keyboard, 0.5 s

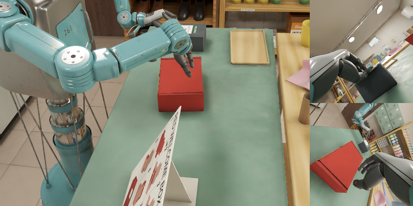R 60 670 1019, 28 96 3, 4 -5 100, 31, tips 15 24 124, 21 70 126, 4 70 125. L 32 744 1463, 81 57 -14, -56 82 10, 0, tips 16 -39 123, 25 -51 125, 5 -51 123. Base. Camera 1690, -5 62 78, 100 7 0

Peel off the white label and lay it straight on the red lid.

L> d16 r68 s32 q1 thumb 1 4 2 index 0 -2 1 middle 0 0 1
